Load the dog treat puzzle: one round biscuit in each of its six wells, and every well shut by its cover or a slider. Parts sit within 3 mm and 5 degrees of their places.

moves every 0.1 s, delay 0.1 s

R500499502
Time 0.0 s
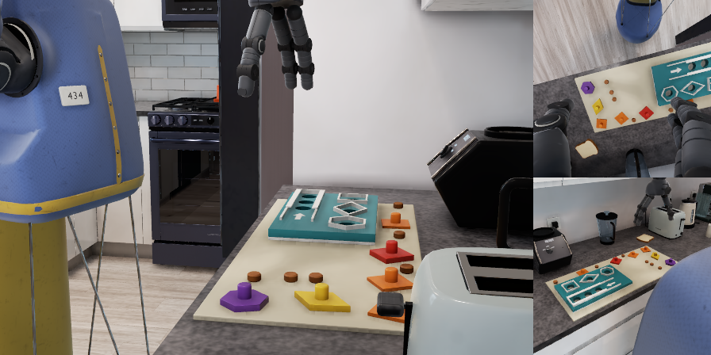C511 R503516521499600500547500588152t500408677i515590678m485590678e401411484

hold
hold
R499498501
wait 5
Rt500501500i500499500m500499500
R499495501t500509500i500491500m500491500
R498490499t500512500i500488500m500488500
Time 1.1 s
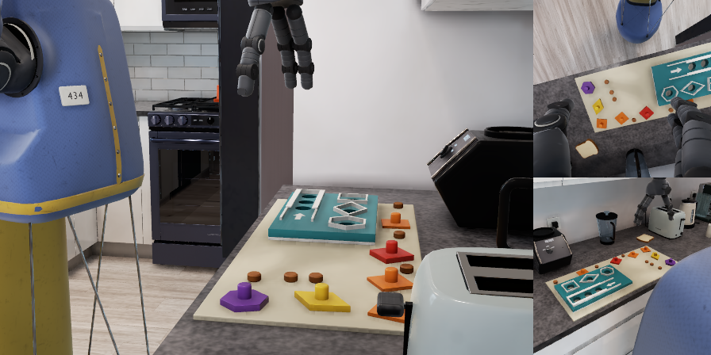C511 R503516521499600500547500588152t500408677i515590678m485590678e401411484

R494488492500499500500t500511500i500489500m500489500
R490491484500498500500t500509499i500490499m500490499
R487505479500496500500t500507500i500489500m500489500
R486520478499495500500t500506500i500489500m500489500e488511485
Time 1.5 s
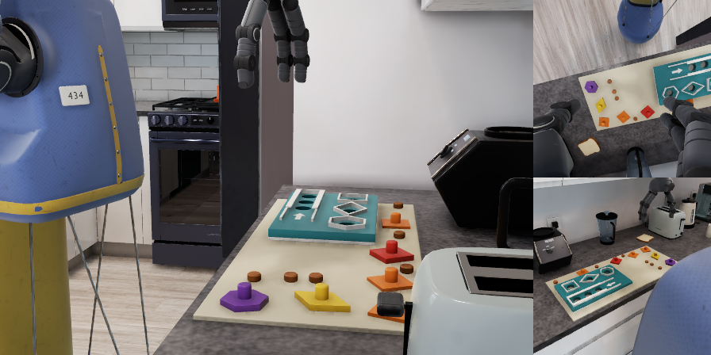C511 R501512517499600500546500589132t500422677i515576679m485576679e397411483

R489530481499495500500t500506500i500489500m500489500e492514484
R491533485499495500500t500507500i500489500m500489500e496517483
R493536489500495500500t500507500i500489500m500489500e499519482
R494537491500494500500t500508500i500489500m500489500e501519483
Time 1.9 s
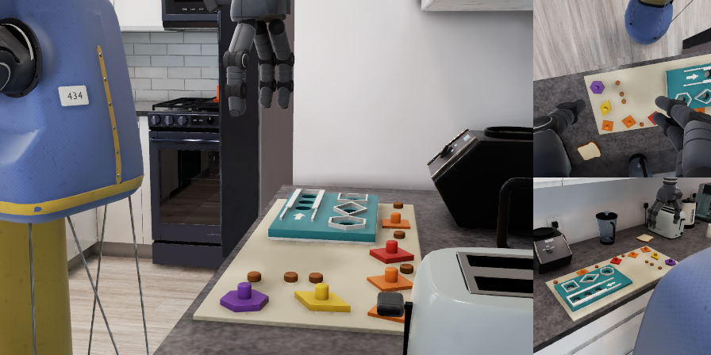C511 R497524508499600500539500592110t500430677i515562678m485562678e393416477

R495537493500494500500t500508500i500489500m500489500e503520484
R496537495499495499500t500509500i500488497m500488497e504520486
R496538496499495499500t500509499i500488491m500488491e506525483
R496538497500495499500t500509500i500488486m500488486e507535477
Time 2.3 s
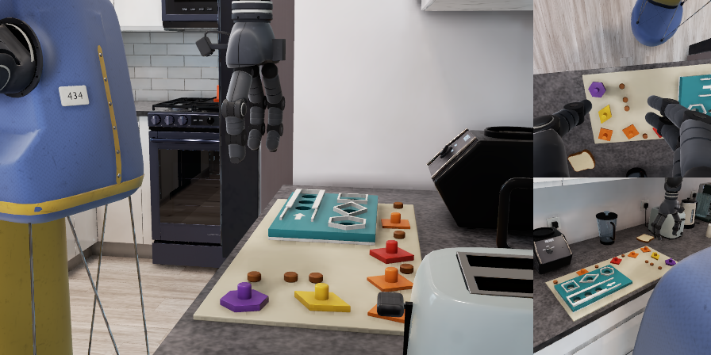C511 R494542504499600500530500595083t500441677i515547677m485547677e395426469

R497539497500495500500t500509500i500488485m500488485e508535478
R498539498500495500500t500512493i500489490m500489490e509528484
R499538499500495499500t500512489i500490495m500490495e509527486
R498537500500495499500t500512485i500491499m500491499e508536482
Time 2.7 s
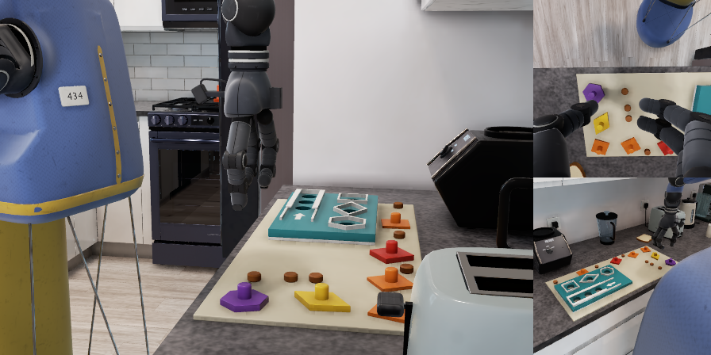C511 R494557502499600500524500597059t500451676i515533662m485533662e398436463

R498535500500496500500t500512487i500494499m500494499e508535483
R498532500500497500500t500509492i500495500m500495500e508526489
R499525501t500507497i500496500m500496500
R499518502499499499500t500505500
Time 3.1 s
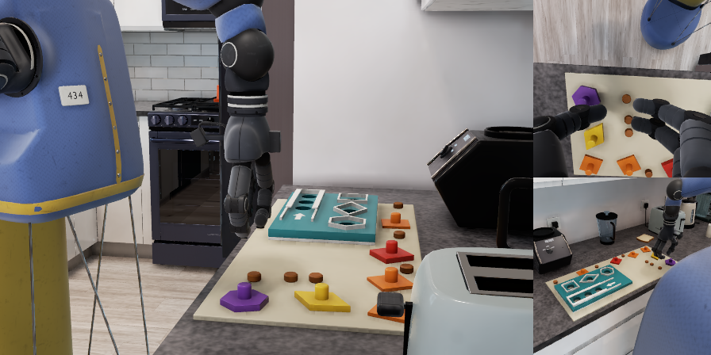C511 R493573502499600501518500598035t500467659i515524660m485524660e402448458

R500510502t500505500
R500505502
Rt500504499i500498499m500498499
R499499501t500503500i500500499m500500499
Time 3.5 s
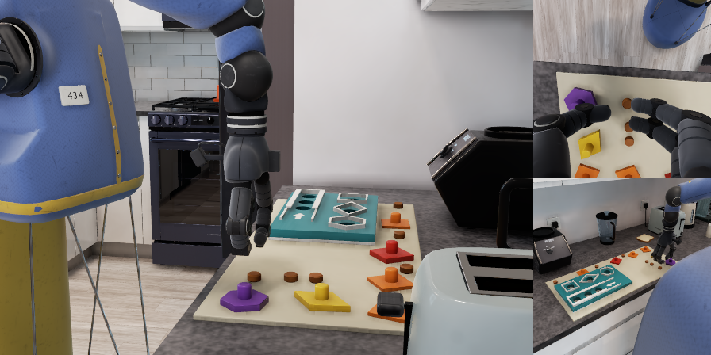C511 R493579502500600500517500599026t500473659i515522660m485522660e404451457

R499499501t500502499i500498499m500498499
Rt500504498i500497499m500497499
Rt500501500i500500501m500500501
Rt500501501i500502501m500502501
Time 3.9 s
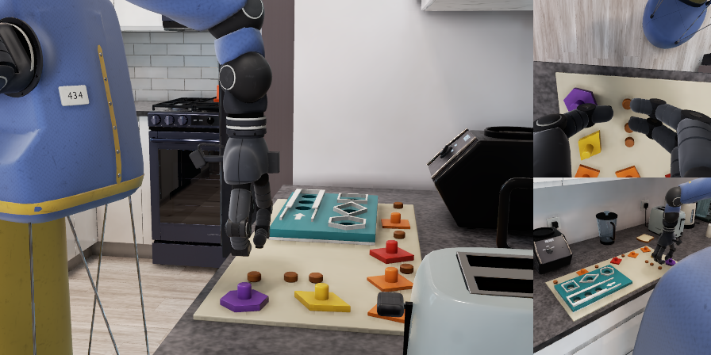C511 R493579502500600500517500599021t500476658i515520659m485520659e403451456

hold
hold
R500498502
R499497503
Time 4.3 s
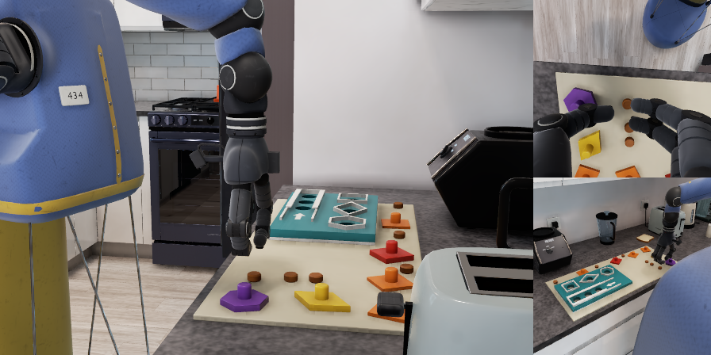C511 R493579502500600500517500599022t500477658i515522660m485522660e403451457

R499497503
hold
hold
R502504503
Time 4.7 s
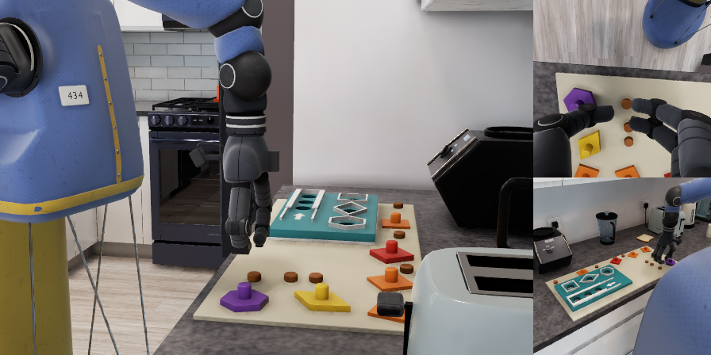C511 R493579502500600500517500599022t500477659i515522660m485522660e403451457

R504511505
R505519506
R505524506e511529492
R503523505e509531491
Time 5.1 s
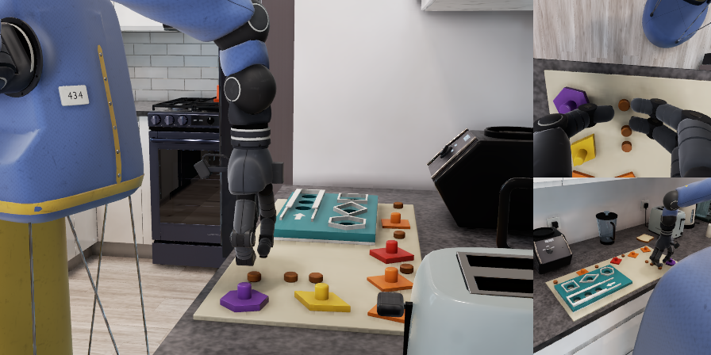C511 R495585504500600500517500599022t500477659i515522660m485522660e407454457

R501518502e505521494
R500509501e502509497
R499504502
R499500502
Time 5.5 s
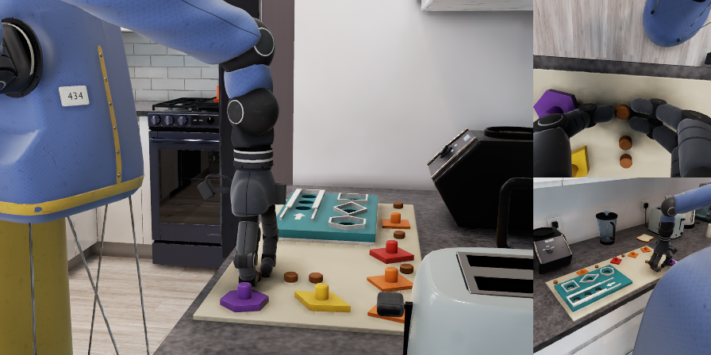C511 R496592504500600500517500599022t500477659i515522660m485522660e410462454

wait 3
R500500501
hold
hold
R499496501
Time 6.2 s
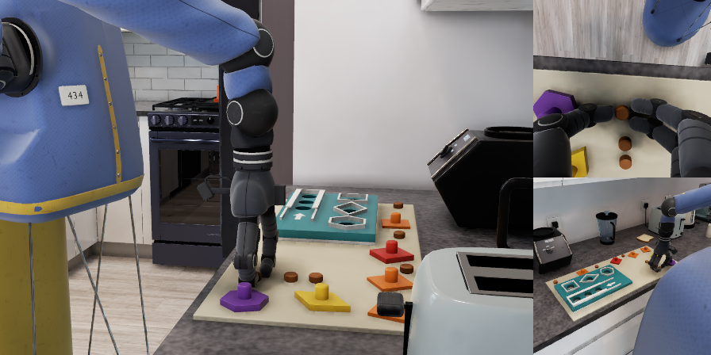C511 R496592504500600500517500599022t500477658i515522660m485522660e410462454

R499493501
hold
R500497502
R500498502
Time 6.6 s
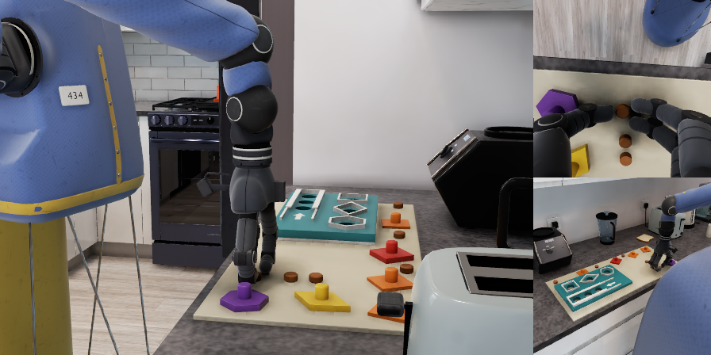C511 R495591504500600500517500599022t500477659i515522660m485522660e409462454

hold
Rt500504500i500496500m500496500
Rt500505500i500495500m500495500
Rt500505500i500495500m500495500
Rt500504500i500495500m500495500
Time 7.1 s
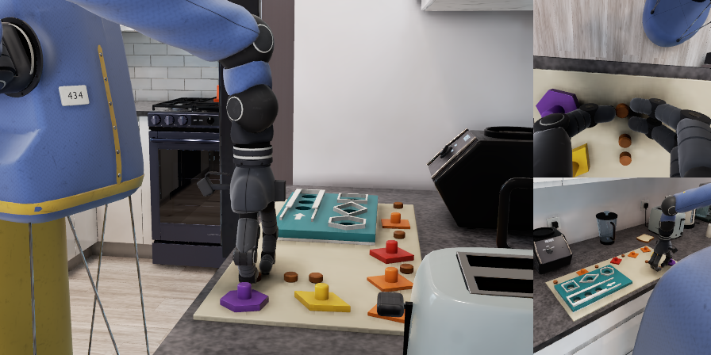C511 R496590504500600500517500599017t500480659i515519660m485519660e409462454

Ri500495500m500495500
Rt500503500
Rt500499499i500499499m500499499
Rt500501498i500498498m500498498
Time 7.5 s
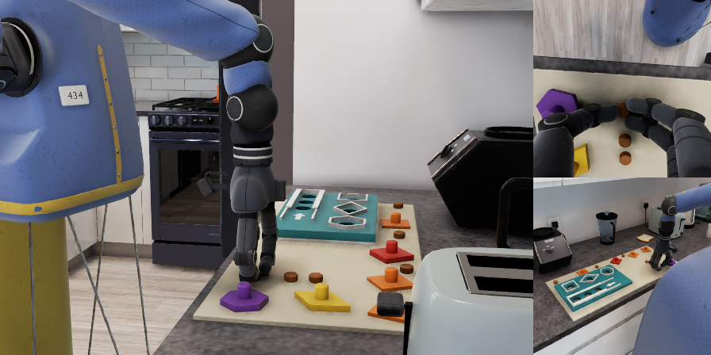C511 R496590504500600500517500599010t500483659i515515661m485515661e409461454

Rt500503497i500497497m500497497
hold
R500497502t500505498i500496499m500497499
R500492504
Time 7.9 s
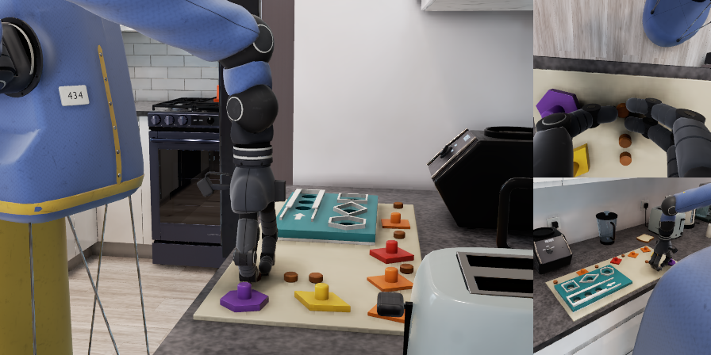C511 R496590504500600500517500599010t500482658i515515660m485515660e409462454

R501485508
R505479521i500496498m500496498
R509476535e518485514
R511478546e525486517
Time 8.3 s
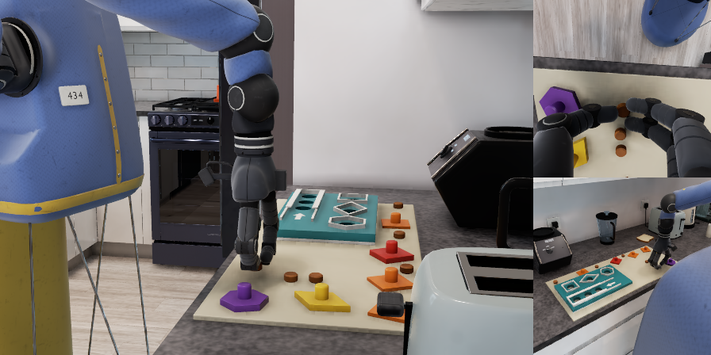C511 R496585508500600500517500599010t500483658i515515661m485515660e411459456

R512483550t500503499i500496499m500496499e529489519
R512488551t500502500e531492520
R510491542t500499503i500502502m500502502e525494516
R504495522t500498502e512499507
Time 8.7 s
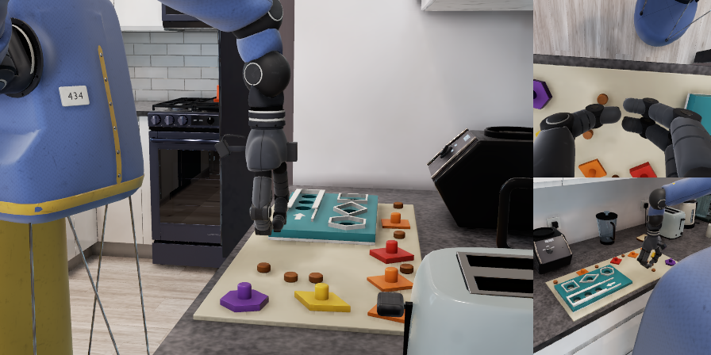C511 R501578528500600499517501599001t500487657i515510659m485510658e423453465

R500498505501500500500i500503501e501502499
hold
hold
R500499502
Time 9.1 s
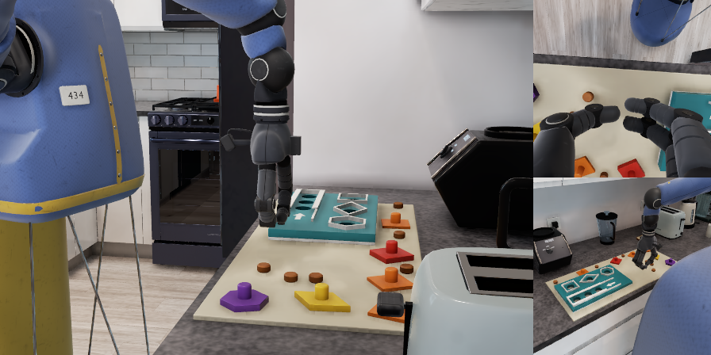C511 R502577533500600500517500599005t500485659i515513660m485513660e426451467

R500499502t500499500i500501500m500502500
R498499495t500492500i500508500m500509500
R496498486
R494499473
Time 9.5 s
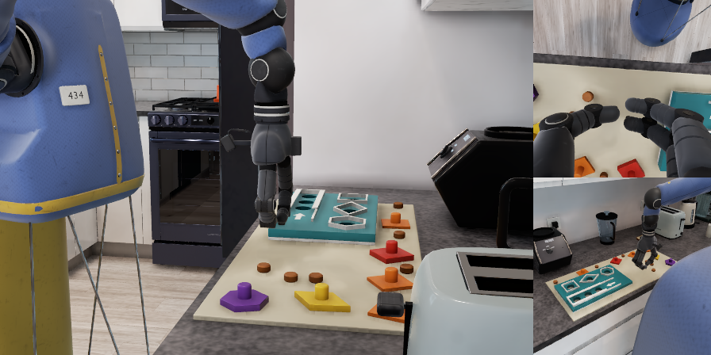C511 R502578532500600500517500599009t500484659i515515660m485515660e425452466

R492501461i500503500e475506484
R493506463e478507486
R496511475
R498511489
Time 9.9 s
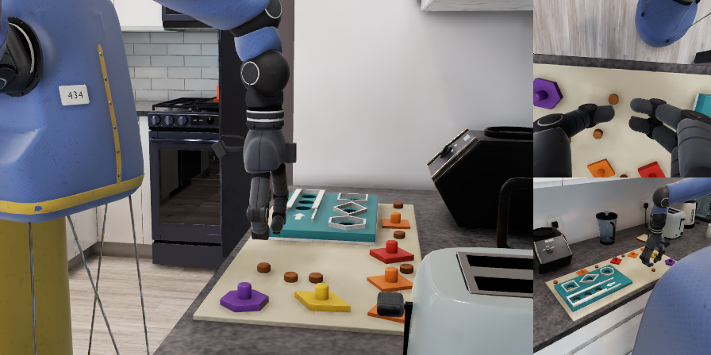C511 R500579518500600501517499599021t500477659i515521660m485521660e416454461

R499506497
R499502501
hold
hold
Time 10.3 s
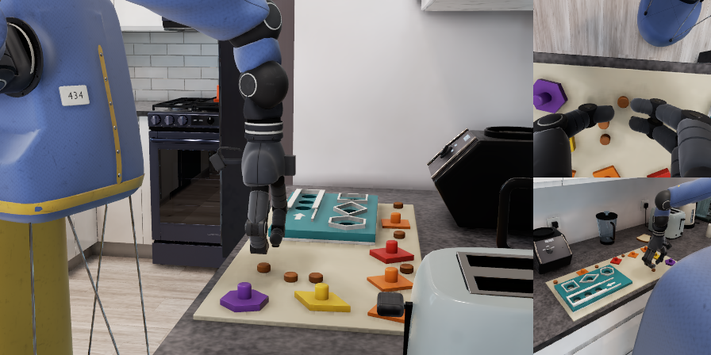C511 R499582515500600500517500599022t500477659i515521660m485522660e415456459

hold
hold
R500506502
R499513503
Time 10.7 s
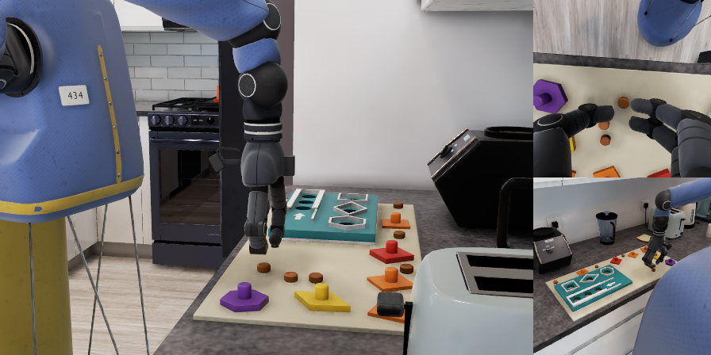C511 R499583515500600500517500599022t500477659i515521660m485522660e415456459

R499516502
R499515501
R499510501
R499504501
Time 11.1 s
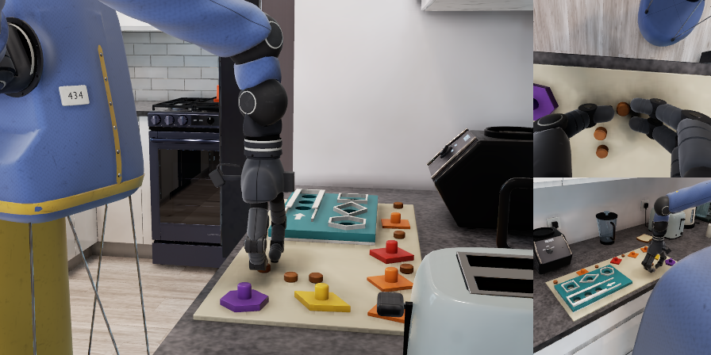C511 R499590515500600500517500599022t500477659i515521660m485522660e417460458

R500500502
hold
hold
hold
Rt500506500i500495500m500495500
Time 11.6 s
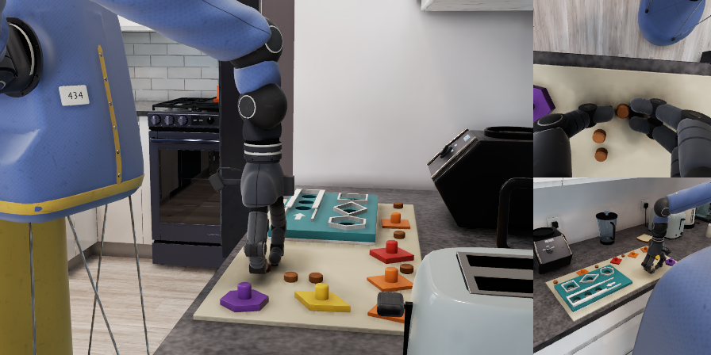C511 R499591515500600500517500599022t500477659i515521660m485522660e418461458

R499498501
Rt500506500i500495500m500495500
Rt500504500i500495500m500495500
Rt500499500i500499500m500499500
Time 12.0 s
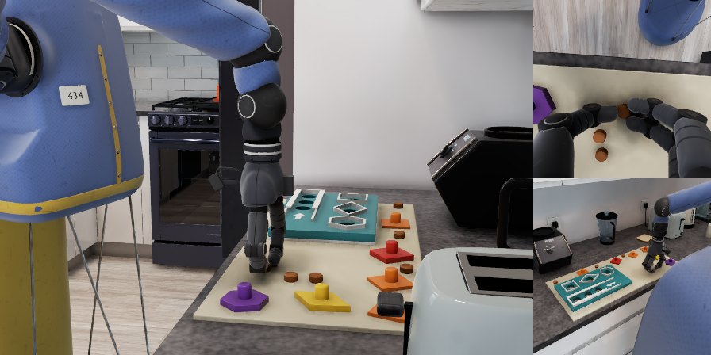C511 R499590515500600500517500599011t500483659i515516660m485517660e417461458

Rt500499499i500499499m500499499
Rt500501498i500498498m500498498
Rt500503498i500497498m500497498
R500495504t500504498i500496499m500496499
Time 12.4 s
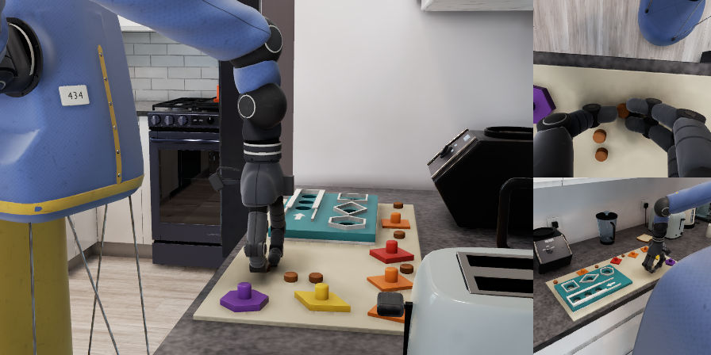C511 R499590515500600500517500599010t500483658i515515659m485515660e417461458

R501488508e503493505
R505483520e510488510
R509481537
R511483550
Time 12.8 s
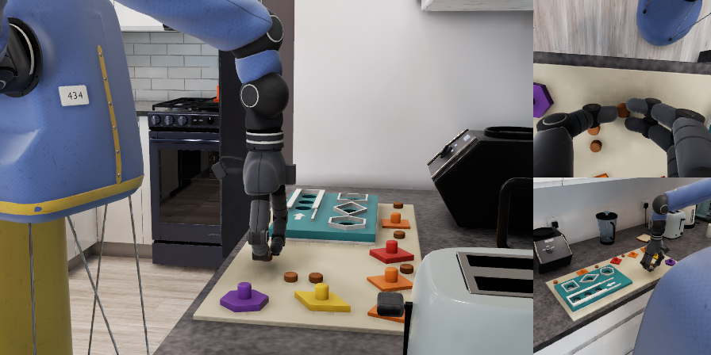C511 R500586520500600500517500599010t500483658i515515660m485515660e419458460

R512486555e535492525
R513490556e536492527
R513492556e537495528
R512493556e536498528
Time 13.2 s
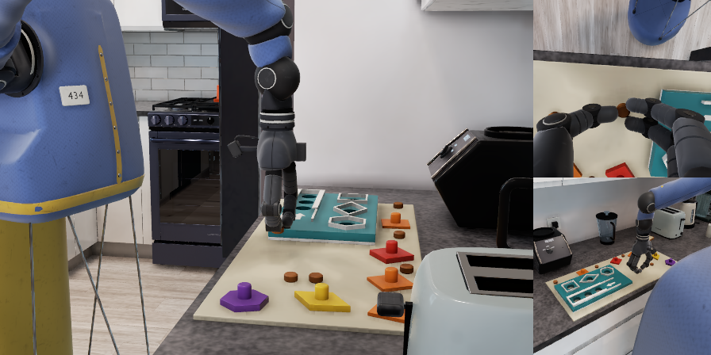C511 R506581543500600499517501599010t500483658i515515660m485515660e433453471

R512495557e536500529
R512497557e536501532
R513497557e536501534
R513498556e535502536
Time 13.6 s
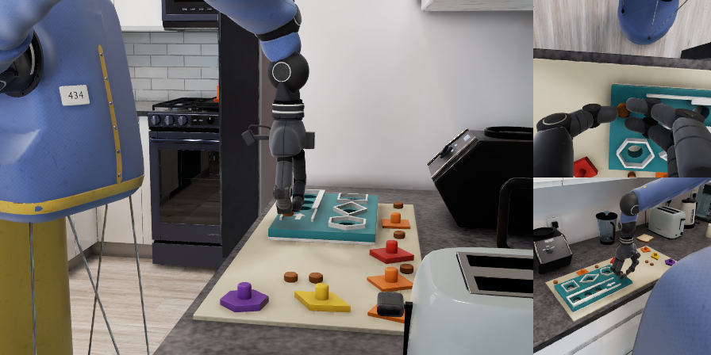C511 R511579566500600499517501599010t500483658i515515660m485515660e450451485

R513499557e534504536
R512502555e532506537
R512503553e530507536
R510505545e525508531
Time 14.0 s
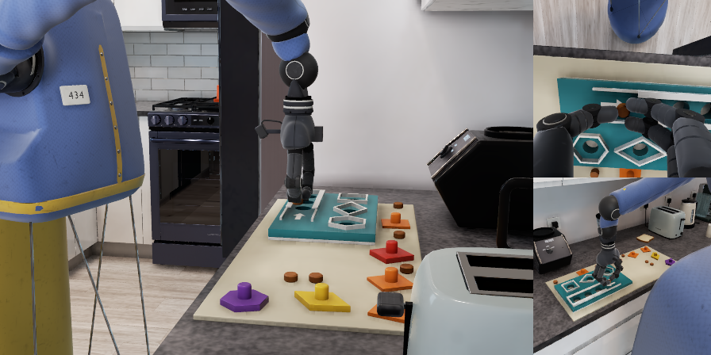C511 R517580590500600499517501599010t500483658i515515660m485515660e464452502

R507505534e519509523
R504506521e512508513
R501505509
R499503502
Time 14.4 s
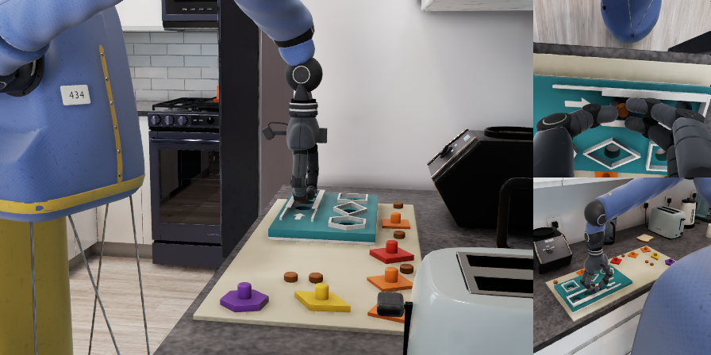C511 R520583602500600499517501599010t500483658i515515660m485515660e473454513

R499501501
R500500501
hold
hold
hold
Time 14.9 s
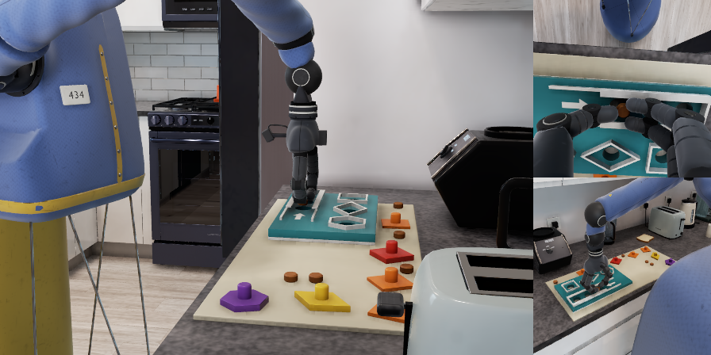C511 R519584602500600500517500599010t500483658i515515660m485515660e474455513

R500499499
R501499497
R501499497
R500498498
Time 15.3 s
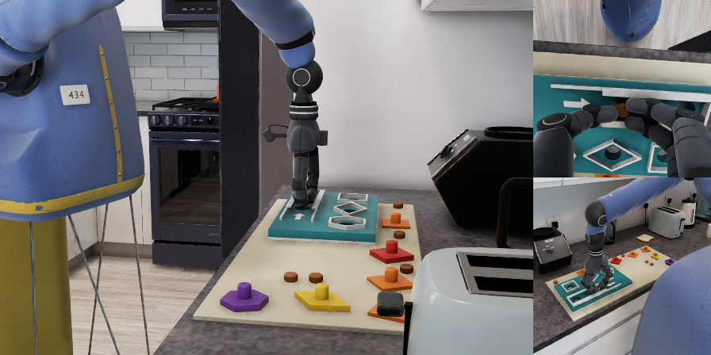C511 R520584601500600500517500599010t500483658i515515660m485515660e473455513

hold
R500499501
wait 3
Rt500502499i500498499m500498499
R499499501t500501500i500499500m500499500
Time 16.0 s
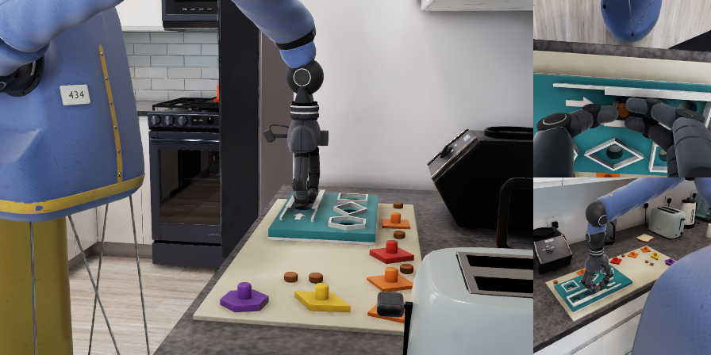C511 R520583600500600500517500599010t500483658i515515660m485515660e473455512

Rt500498500i500502500m500502500
Rt500497500i500503500m500503500
Rt500495500i500505500m500505500
Ri500506500m500505500
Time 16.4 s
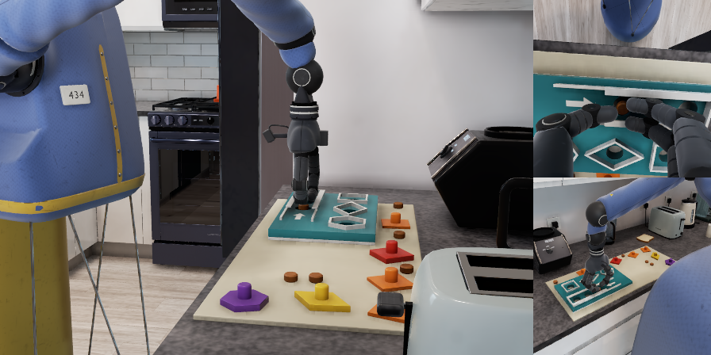C511 R520583600500600500517500599012t500481658i515516660m485516660e473455512

Rm500504500
hold
Ri500501500
hold
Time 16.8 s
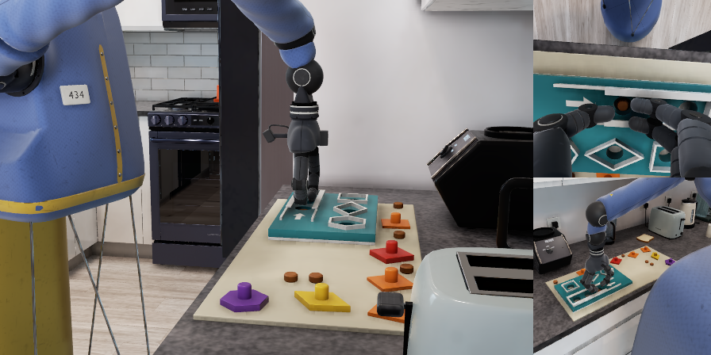C511 R520583600500600500517500599021t500478658i515522660m485521660e473455512

R501495500
R503489498
R511484491
R523482481
R533484472e492493494
